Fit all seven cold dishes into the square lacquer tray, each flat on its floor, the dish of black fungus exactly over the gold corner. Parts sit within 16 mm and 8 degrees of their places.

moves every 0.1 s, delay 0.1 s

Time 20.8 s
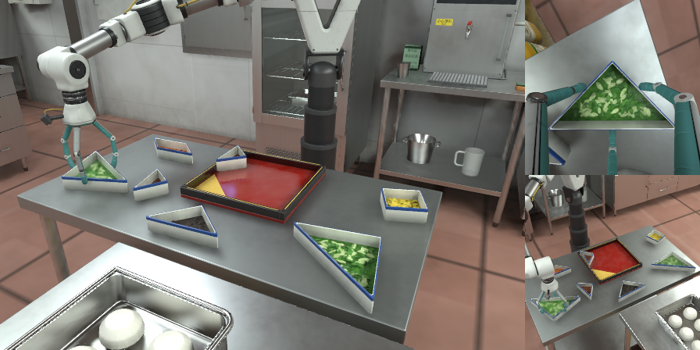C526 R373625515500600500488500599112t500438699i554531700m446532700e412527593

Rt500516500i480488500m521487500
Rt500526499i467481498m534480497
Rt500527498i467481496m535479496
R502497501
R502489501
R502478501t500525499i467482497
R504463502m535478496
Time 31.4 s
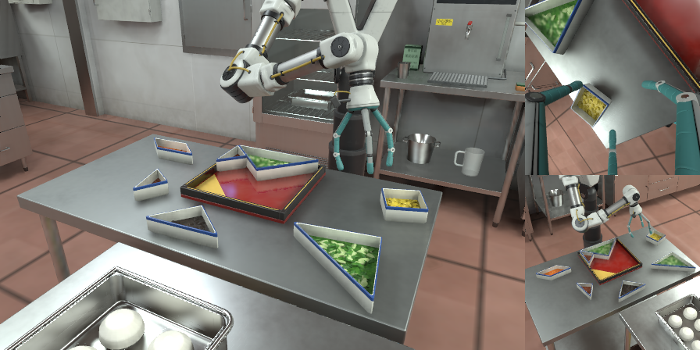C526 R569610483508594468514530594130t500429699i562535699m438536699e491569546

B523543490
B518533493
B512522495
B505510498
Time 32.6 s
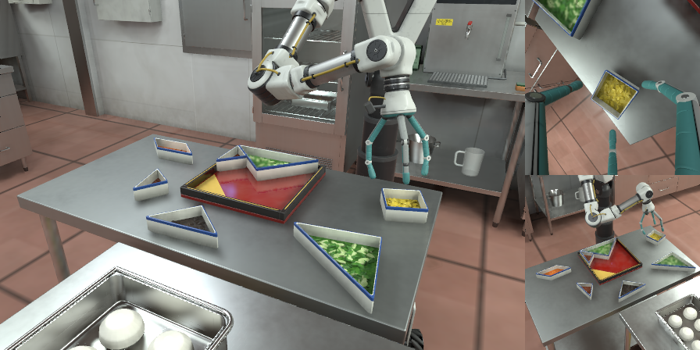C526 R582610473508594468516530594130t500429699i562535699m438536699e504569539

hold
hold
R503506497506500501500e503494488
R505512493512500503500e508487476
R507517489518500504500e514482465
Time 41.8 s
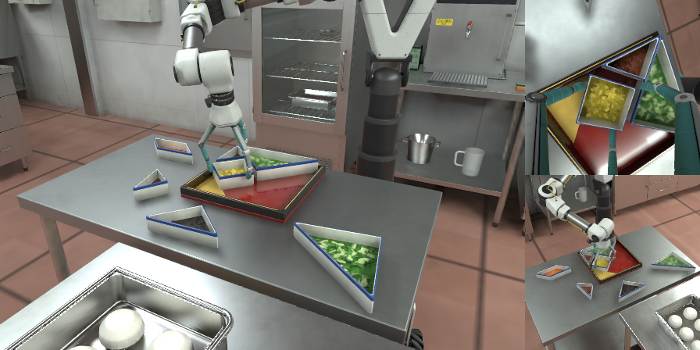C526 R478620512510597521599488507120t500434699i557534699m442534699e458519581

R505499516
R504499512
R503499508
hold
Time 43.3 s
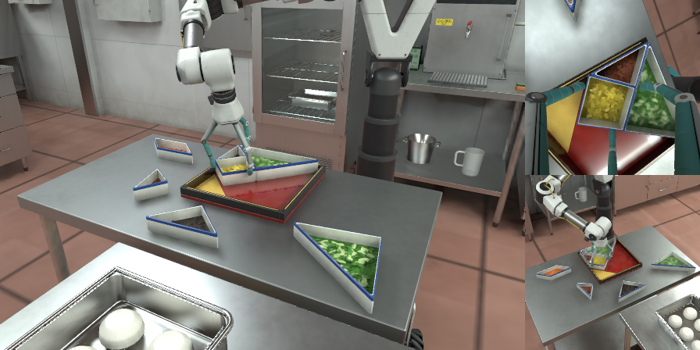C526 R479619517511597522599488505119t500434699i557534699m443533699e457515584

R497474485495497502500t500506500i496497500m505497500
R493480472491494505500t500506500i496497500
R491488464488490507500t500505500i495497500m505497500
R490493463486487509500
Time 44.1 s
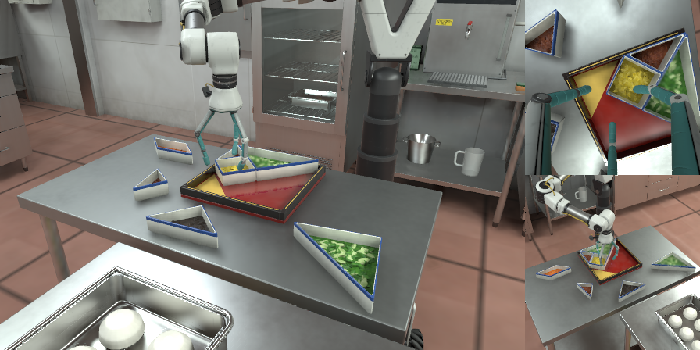C526 R473611498495600500596504526092t500447699i546526699m455526699e457515582

R492499468485485512500
R492499468486485512500
R491499466487484512500
R490500462489483512500
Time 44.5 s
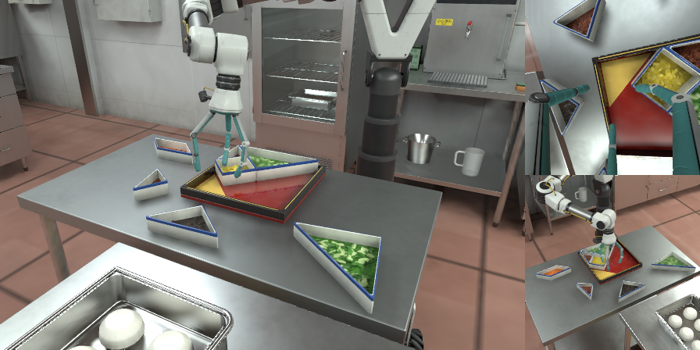C526 R469612486484597482589522540101t500443699i549528699m451528699e457516581

R487500455493481510500
R484499449497480509500
R483499446501480507500
R483499446502481507500
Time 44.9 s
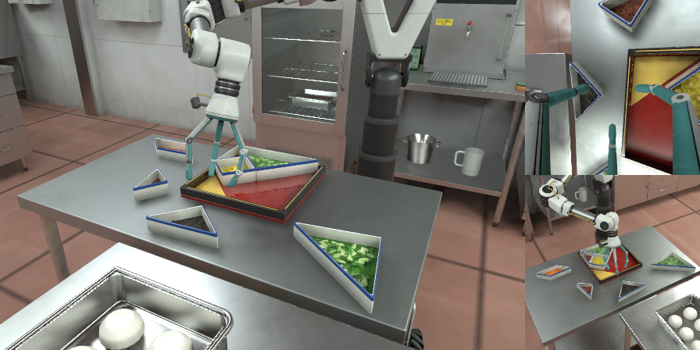C526 R464612470479593471575534556101t500443699i549528699m451528699e460524574

R486499452501485505500
R489499461500490504500
R494498476
R497498488
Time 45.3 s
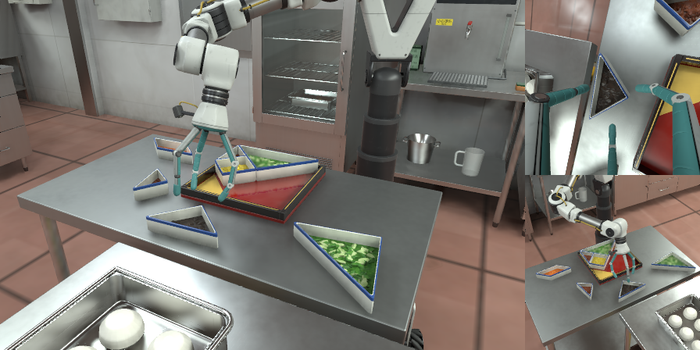C526 R459612454479593470563536568101t500443699i549528699m451528699e464530564

hold
hold
hold
hold
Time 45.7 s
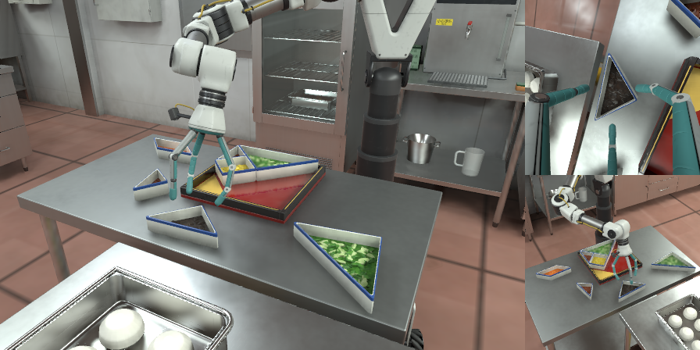C526 R458612452479593469562537569101t500443699i549528699m451528699e464531563

R498504497505500496500
R495509494511500492500
R494513490516500489500
R495515489519500487500
R496516491519500487500
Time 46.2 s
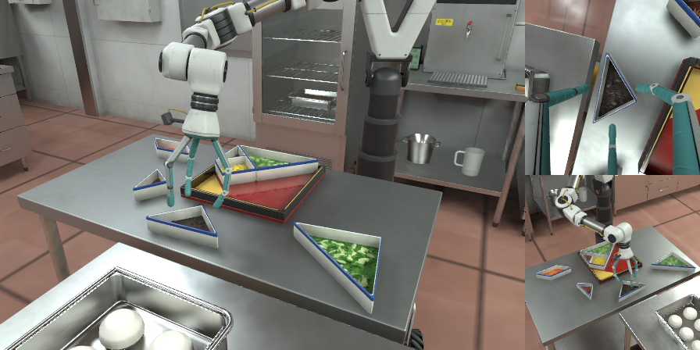C526 R457616450487597481565523572101t500443699i549528699m451528699e469534551

R497517493517500488500
R500519496512500492500
R501520499t500503500i497499500m503499500
R502514502t500509500i493496500m508496500
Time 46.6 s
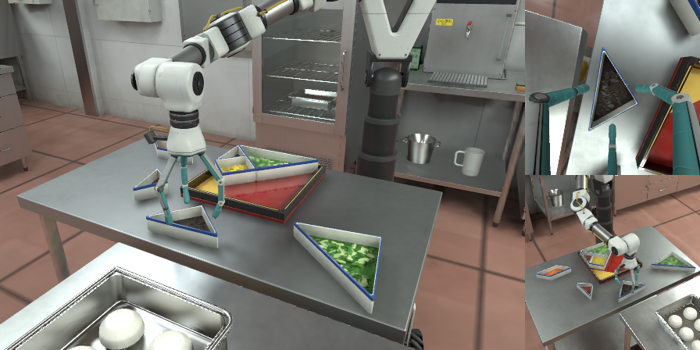C526 R456622449500600499567501575101t500443699i549528699m451528699e479535536

Rt500512500i490494500m511494500
R501501502t500512500i490494500m510494500
Rt500502500i498498500m502498500
Rt500509499i488493499m512492499
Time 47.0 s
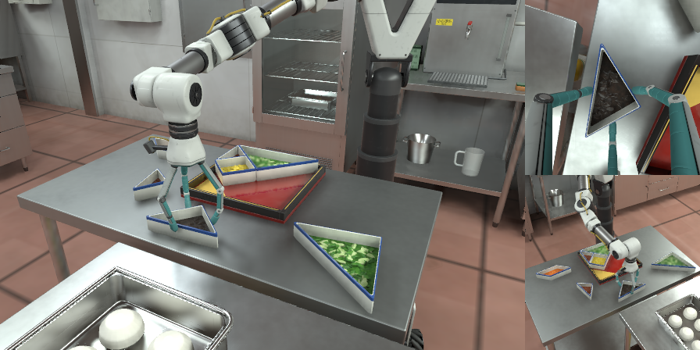C526 R456625449500600500567500575083t500452699i542525700m459524699e480536535

Rt500517497i478487496m522486496
Rt500521497i474484495m527484495
R501497501
R501489501t500520497m525485495
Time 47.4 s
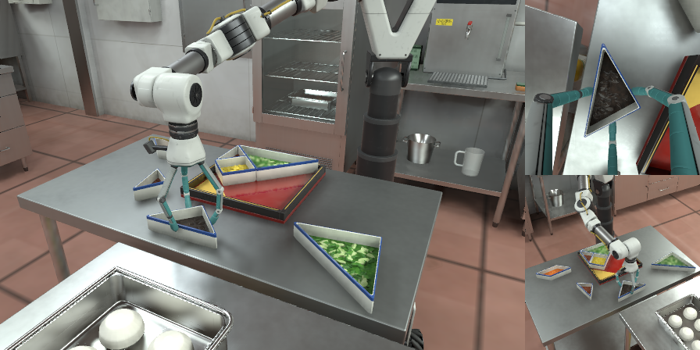C526 R456625449500600500567500575080t500453699i540524699m461523699e480536535

R501479502
R502464504
R502454509500498500500
R502456517500491500500
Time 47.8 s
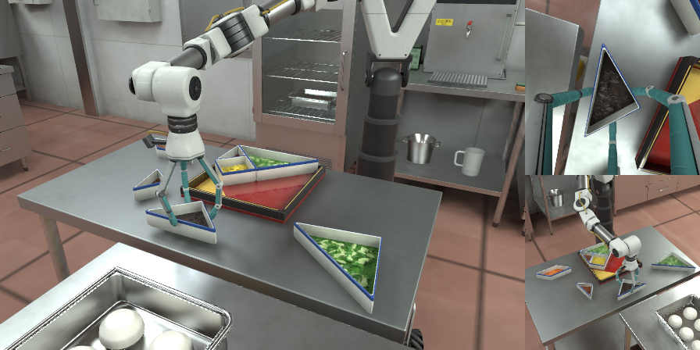C526 R456619449500600500567500575080t500454699i540524699m461523699e476533538

R503464524500481500500
R503477526500473500500
R503485525500469499500i476483495
R503491522500468499500
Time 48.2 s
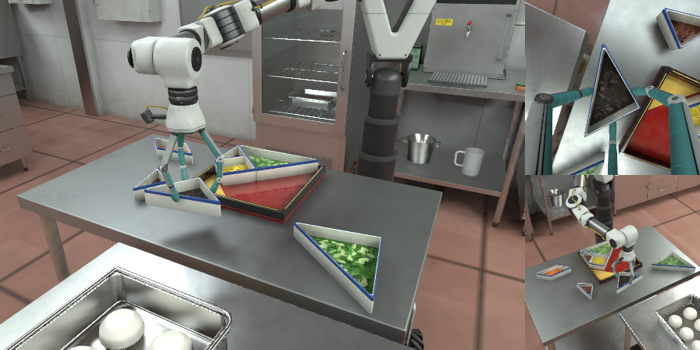C526 R456608456499600499549501587080t500454699i540524699m461523699e470530547

R502494521500468500500
R502495521500468500500
R503496521500468500500
R503497521500468499500
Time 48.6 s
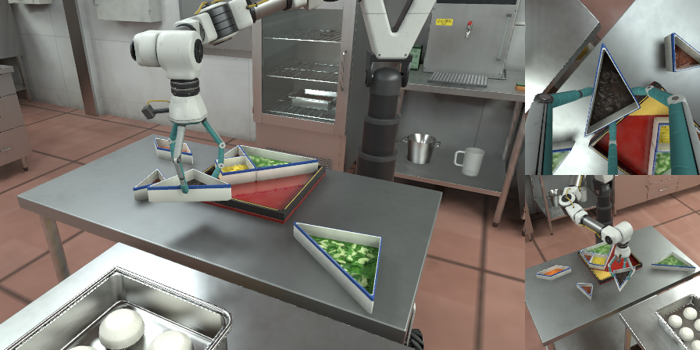C526 R457606463500600499515501599080t500454699i540524699m461523699e466528554

R503497521500468500500
R503498521501467500500
R502498521500467500500
R502498521500468500500
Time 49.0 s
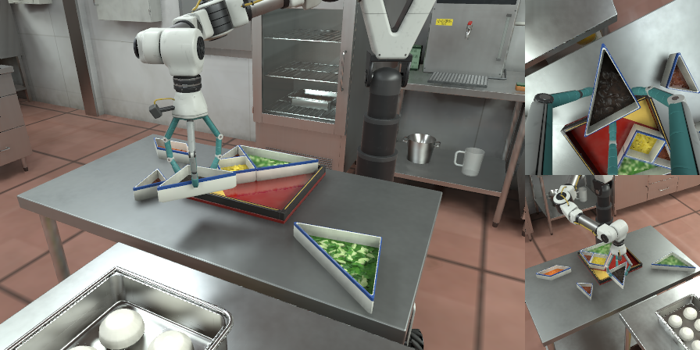C526 R457606470500600500477500597080t500454699i540524699m461523699e463526560

R502498521500468500500
R502497521500468500500
R503498521500467499500i476482495
R503498521500467499500
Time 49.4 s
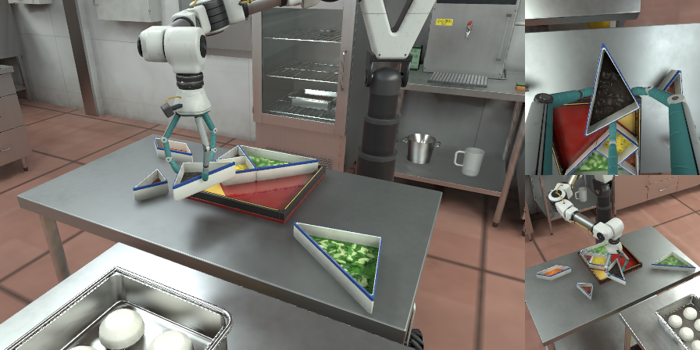C526 R457606476500600500443500582080t500453699i540524699m461523699e461523566

R503498521500468500500
R503498521500468500500
R503498521500468500500
R503498521500467500500
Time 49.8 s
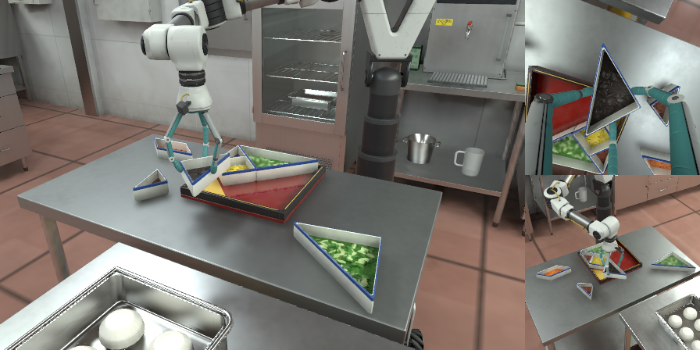C526 R458606483500600500417500556080t500453699i541524699m461523699e459519572

R502498521500468500500
R502499522500468500500
R503501523500469500500
R502505525500474500500
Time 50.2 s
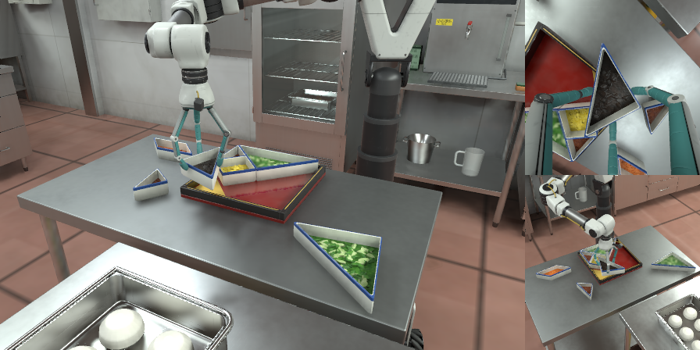C526 R458606490500600500402500522080t500453699i541524699m461524699e457515578

R503508524500481499500
R502507518m524484495
R502503509500495500500
hold
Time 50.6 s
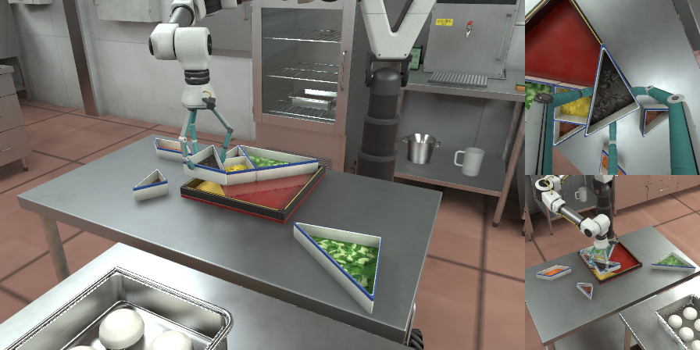C526 R459609497501600500400501501080t500453699i541524699m461523699e456511583

hold
hold
R501501501500499500500
R501504501500498500500
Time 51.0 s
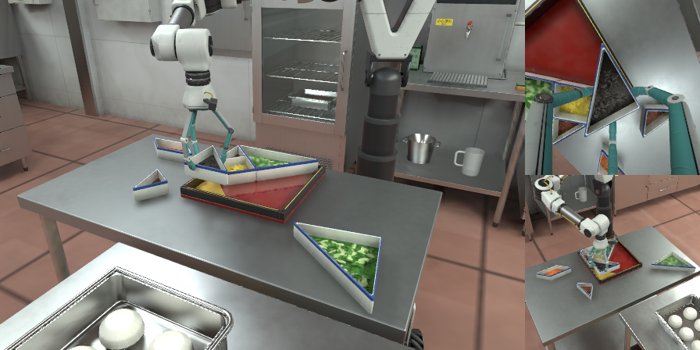C526 R459610497500600500400500500080t500453699i541524699m461523699e456512583

R501508501
R502510501
R503512502
R505513502
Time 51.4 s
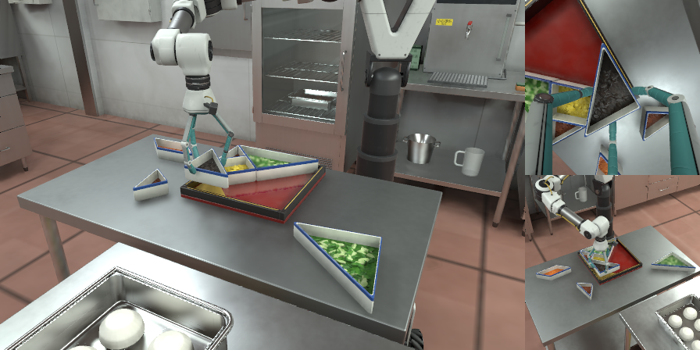C526 R459613497500600500400500498080t500453699i541524699m461523699e457513582

R504514502
R503514501
R501513501
R500512501
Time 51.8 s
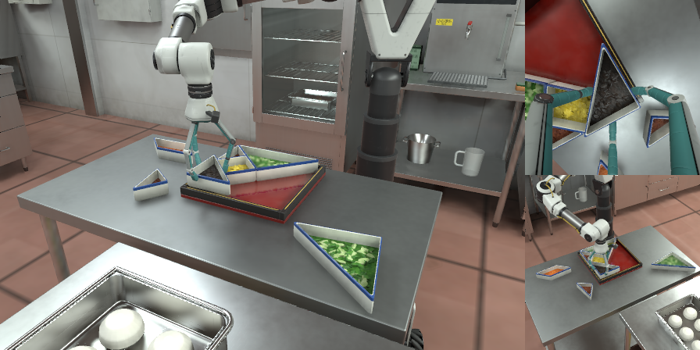C526 R459618497500600500400500498080t500453699i541524699m461523699e457515581

R499509500
R499507500i476482495m523483495
R500505500
R501504501
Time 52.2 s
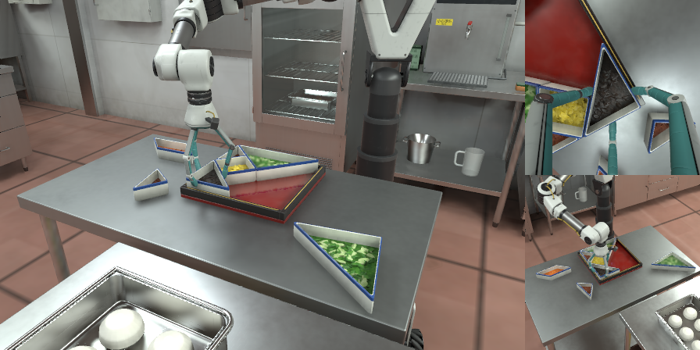C526 R459622497500600500400500498080t500453699i540523699m461523699e457517580

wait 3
Rt500510499i488491498m512492498
Rt500500501i500500501m500500501
Rt500499500i501500500m499500500
Rt500499500i501501500m499501500
Rt500499500i501501500m498501500
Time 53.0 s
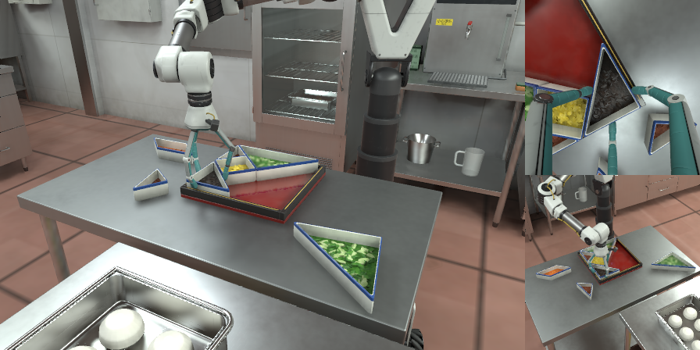C526 R459622497500600500400500498084t500451699i542525700m459524700e457517580

Rt500498500i502501500m498501500
Rt500496500i503501500m497501500
Rt500498500i502501500m497501500
Rm498501500
hold
R501492501
R501481501
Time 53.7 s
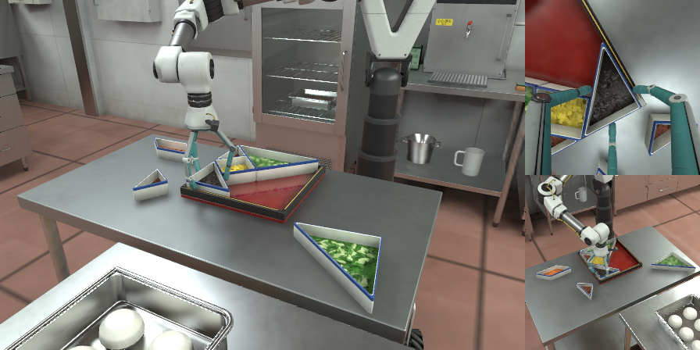C526 R459623497500600500400500498091t500448699i545526700m455526700e457517580

R498472509498501502500t500495500i504503500m495503500
R493469524496502505500
R487474541493505509500
R482482554491507511500
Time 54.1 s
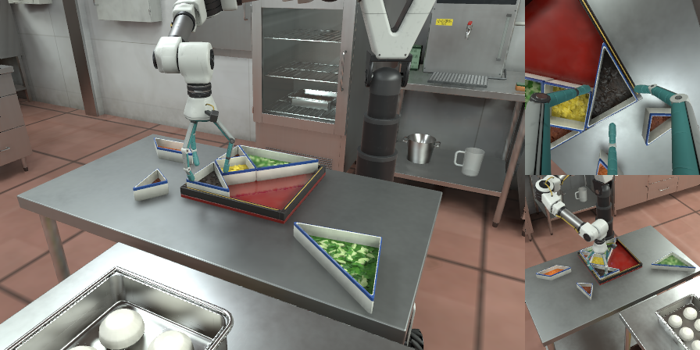C526 R457615501497600498400497500100t500443699i548528700m451528700e456506588

R481489561490510513500i501500500
R480495563490511514500
R481497564492511514500
R481498563494511512500e512456524
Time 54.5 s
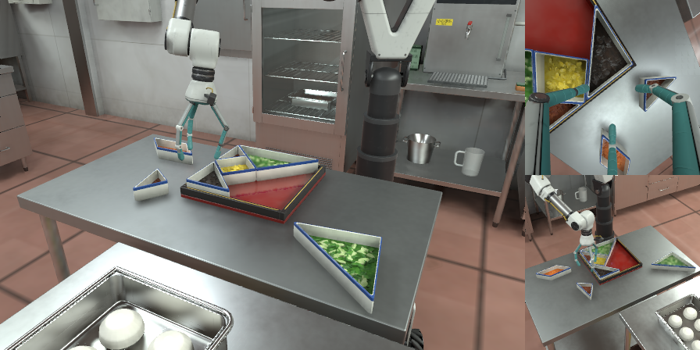C526 R448612519481597488402482512101t500443699i549528700m451528700e458483600

R480498562496511509500
R478499562499511506500
R477499561501511503500
R477499559502511501500
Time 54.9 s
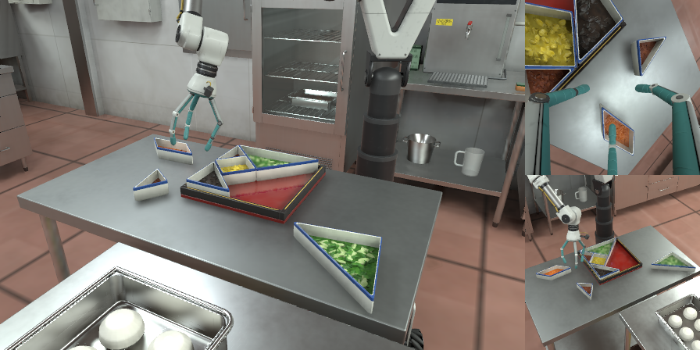C526 R440611540469594486407473525101t500443699i549528700m451528700e462471606

R480499553502509501500
R483499545502506501500
R488499533502504501500
R494499519
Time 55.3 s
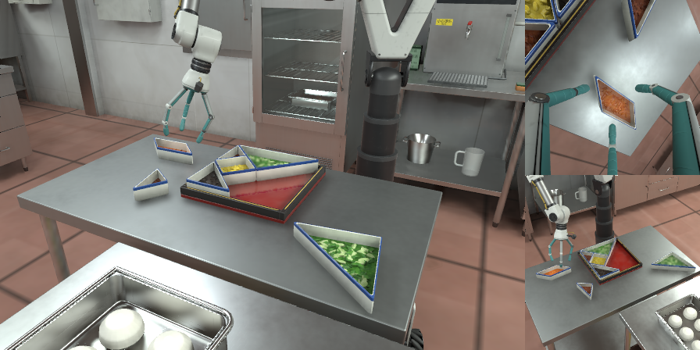C526 R433611557467594491410472533101t500443699i549528700m451528700e465465609

hold
hold
hold
hold
hold
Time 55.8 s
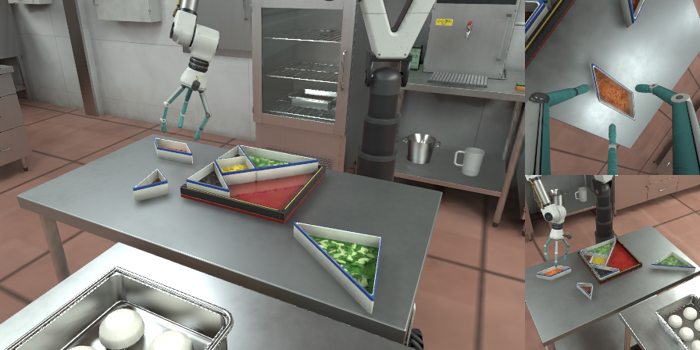C526 R431611560467594493410471534101t500443699i549528700m451528700e465464609

hold
R502499499
hold
hold
R502499500
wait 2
R499506501502500493500
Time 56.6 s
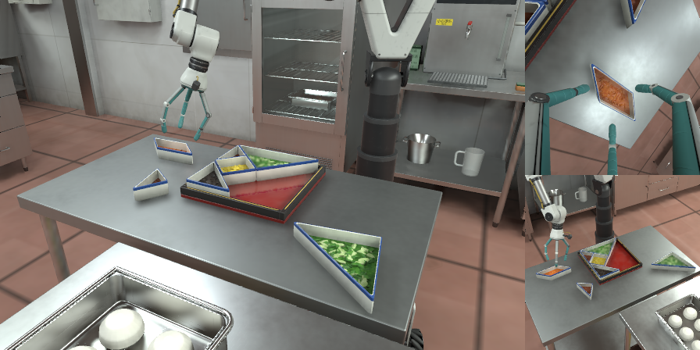C526 R432611560467594493410471534101t500443699i549528700m451528700e465465609

R495512500503500487500
R489516498504500482500
R487516496503500481500
R490518496503500480500
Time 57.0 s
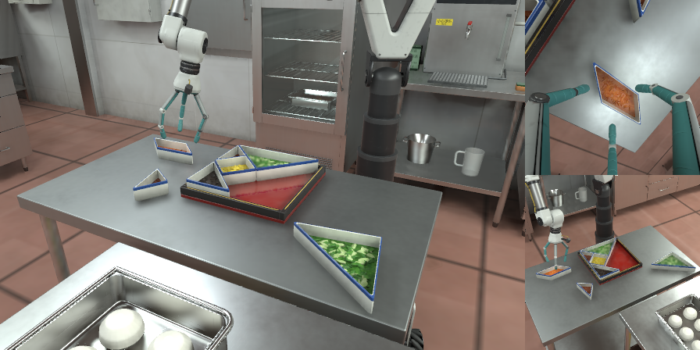C526 R430616560483599498407485533101t500443699i549528700m451528700e463469607

R493519496502500482500
R497521497501500487500
R500520498
R502513499
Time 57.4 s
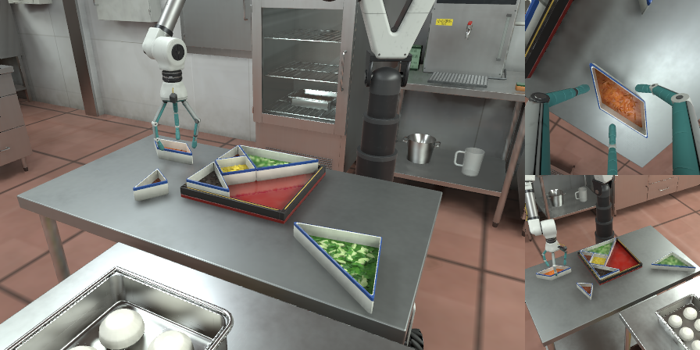C526 R428624559500600500406500533101t500443699i549528700m451528700e460480607

hold
R502501500
Rt500503500i498499500m502499500
Rt500509500i493496500m507496500
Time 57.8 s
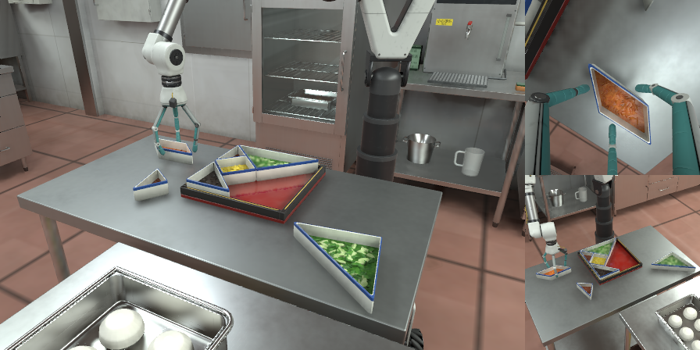C526 R429625559500600500406500533100t500443699i549528700m451528700e459481607

Rt500512500i490494500m510494500
Rt500512500i490494500m510494500
Rt500512500i490494500m510494500
Rt500501500i498499500m501500500
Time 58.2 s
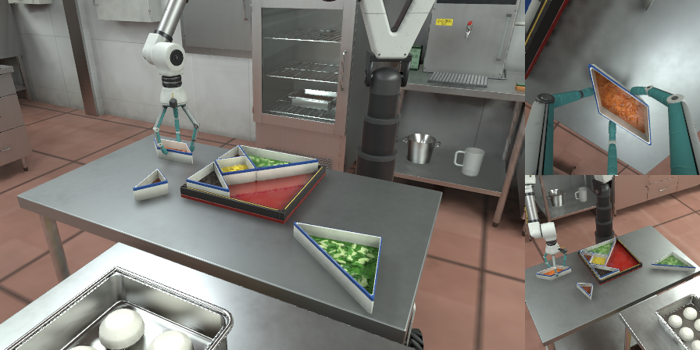C526 R429625559500600500406500533077t500457699i540523700m461522700e459481607

Rt500506499i489494498m510495498
Rt500513498i479487496m520490496
R501497500t500519496i473484494m526487494
R501489500
R502479500i473485494m524490495
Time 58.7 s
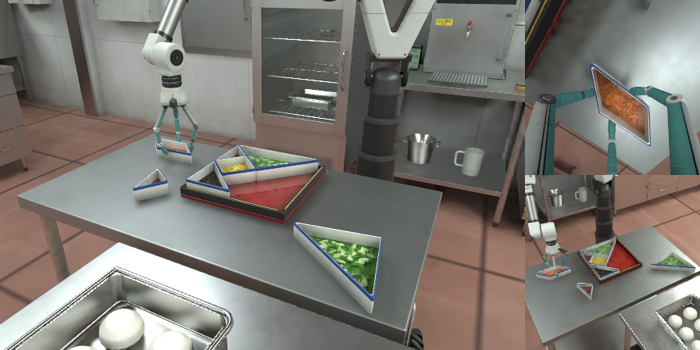C526 R429625559500600500406500533072t500460698i539522699m463520699e460481607

R504465498t500515498
R508455494
R517454481i473484494m525490495
R527461468
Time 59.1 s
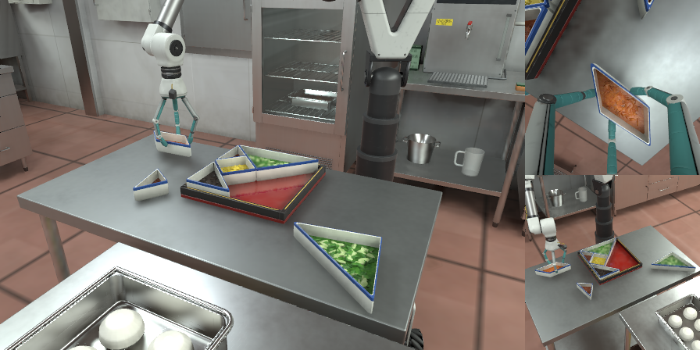C526 R430615558500600500406500533072t500460698i539523699m463520699e462473610

R536474456
R541485450m525492495
R543493448
R544497447e489525480
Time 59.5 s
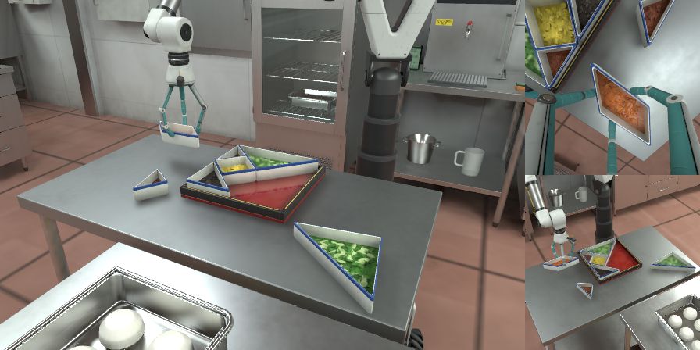C526 R441606544500600500406500533072t500460698i540522699m464520699e462472605

R544498447500501500500i473486494e488533480
R545499447
R544498447
R544498447
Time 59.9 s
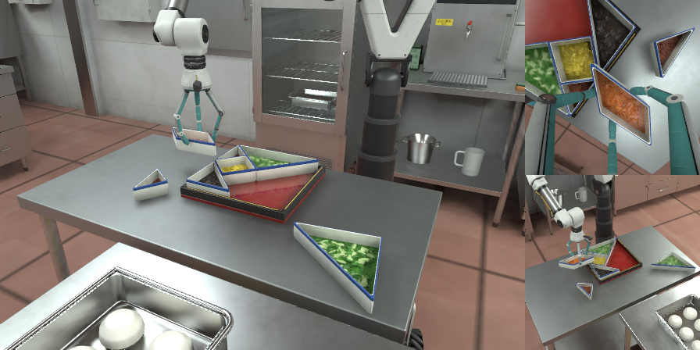C526 R455606527500600500406500534072t500461698i540523699m464521699e458483598

R544498447499501500500m526492495
R544498448
R544498448
R544498448500501500500
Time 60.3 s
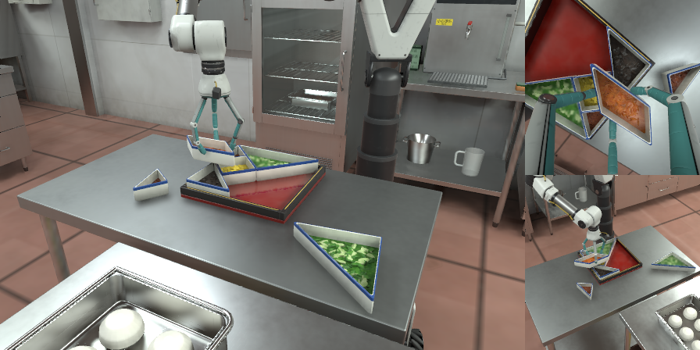C526 R470606509500600500406500535072t500461698i540523699m464522699e456503589

R544498447i472487495
R544498447
R543499449
R540500453t500513498i471486494m526492495e518540453
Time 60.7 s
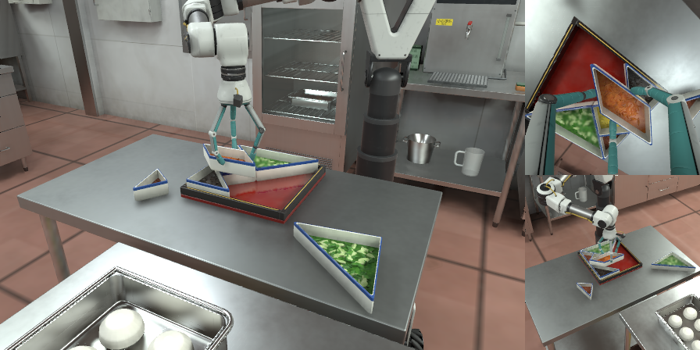C526 R484607492501600500406501535072t500462698i540524700m464522699e460525574

R533505463
R524508473
R515508485i472487494
R507504494499501501500
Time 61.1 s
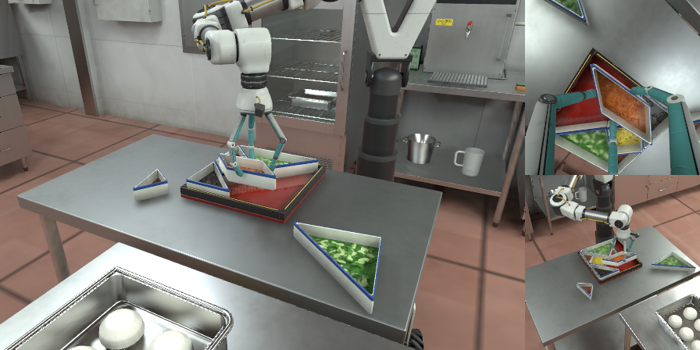C526 R494609479501600500406500535072t500462698i540523700m465522699e465533563

hold
hold
hold
Rt501512498i471488494
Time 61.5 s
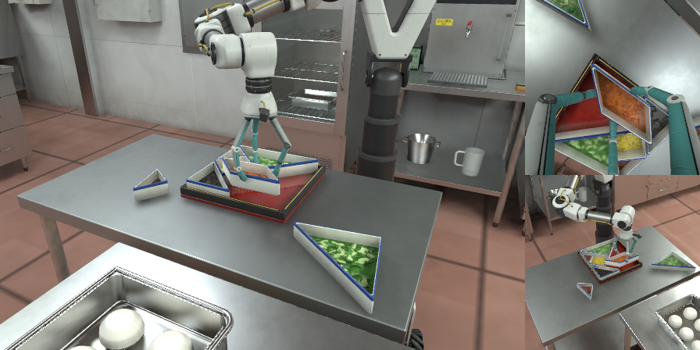C526 R495610478500600499407500536072t500462698i540524700m465522699e465534562

hold
R500497502
hold
hold
hold
